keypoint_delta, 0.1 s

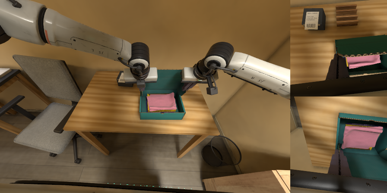R 213 385 396, 0 91 42, -100 -2 5, 2. L -17 386 396, 0 91 42, 100 -2 4, 2. Base. Head 3 49. Camera 574, 0 75 66, 100 0 0

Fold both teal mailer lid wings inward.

R497527470506486525497484529 L504526470502484530494486526 B500500500
